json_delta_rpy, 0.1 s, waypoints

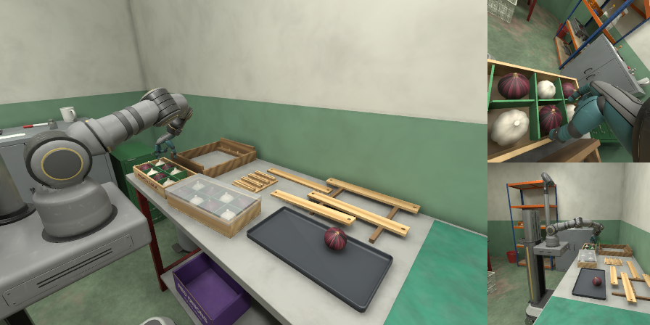R 427 336 853, 3 -2 -100, -71 70 -4, 42, tips 12 2 105, 13 77 106, 5 37 62. Base. Camera 43 -596 1204, 62 69 -38, 73 -68 -4

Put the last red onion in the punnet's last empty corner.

{"arm": {"position": {"x": 8.3, "y": -35.1, "z": 10.0}, "rotation": {"roll": -1.2, "pitch": 1.2, "yaw": -9.0}, "grip": 0.53, "thumb": {"thumb_x": 0.1, "thumb_y": -0.9, "thumb_z": 0.0}, "index": {"index_x": 0.1, "index_y": 0.6, "index_z": 0.0}, "middle": {"middle_x": 0.0, "middle_y": -0.2, "middle_z": -0.4}}, "base": {"forward": 0.3, "left": -0.3, "turn_left": 0.0}}
